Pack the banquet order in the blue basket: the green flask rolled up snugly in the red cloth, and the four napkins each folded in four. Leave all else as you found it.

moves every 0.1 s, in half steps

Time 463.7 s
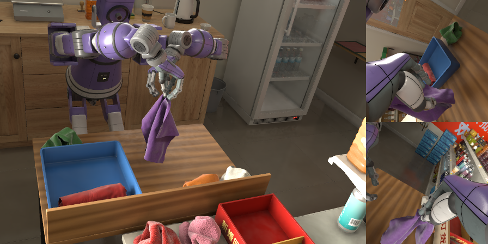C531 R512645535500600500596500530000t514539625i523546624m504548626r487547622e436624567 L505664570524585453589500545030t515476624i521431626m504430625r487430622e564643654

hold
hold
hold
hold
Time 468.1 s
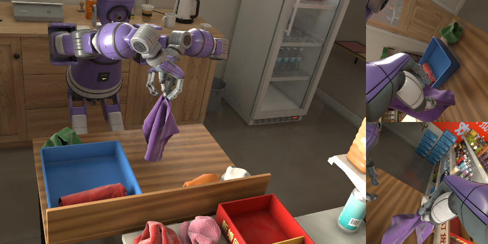C531 R512645535500600500596500530000t514539625i523546624m504548626r487547622e436624567 L505664570524585453589500545030t515476624i521431626m504430625r487430622e564643654

R500498500500504500500 L503500500500498503500
R496496505500514500500e461486484 L515500505506488508500
R490494512500528500500 L529498509514478515500
R486494517502534501500 L535498512518474519500
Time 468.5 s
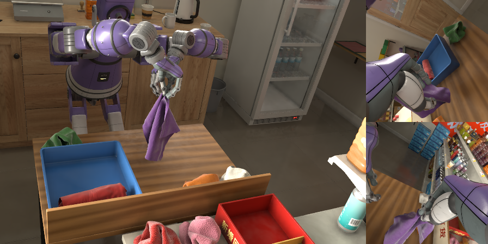C531 R510645536500600500599500517000t514539625i523546624m504548626r487547622e429621564 L509664572522589461584503554030t515476624i521431626m504430625r487430622e564643656

R487494518503534500500 L536498510518474519500e503496524
R488494516503536500500 L537498509517472520500
R488494516504536498500 L536498510517472520500
R488494516504536498500 L533500510518472519500
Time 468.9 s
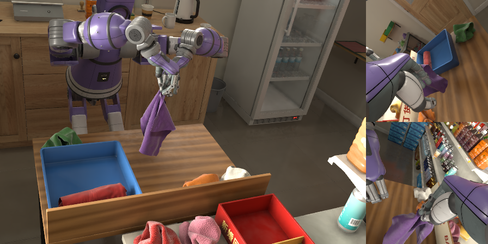C531 R508643540501600503600499492000t514539625i523546624m504548626r487547622e417617562 L516664575515596476571506570030t515476624i521431626m504430625r487430622e565643660

R490494515503534500500 L533500508518474519500
R490494515503534500500 L532500509520474520500
R491494513501534498500 L530500508518474519500
R491494513501536498500e481482507 L528500508518472519500
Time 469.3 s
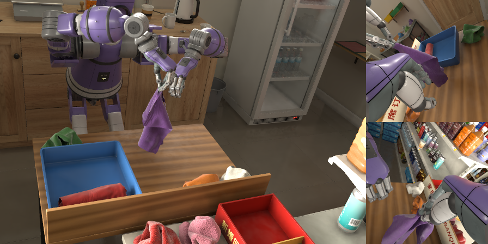C531 R506642543502600503595499468000t514539625i523546624m504548626r487547622e411612563 L522664577505599491556505583030t515476624i521431626m504430625r487430622e565644662

R491496513502536501500e489492504 L526500507518472519500
R494496510503536500500e493496502 L524500505517472520500
R495496509503534500500e497494503 L523500504516474522500
R495494512503534500500e500496503 L522500506510474525500
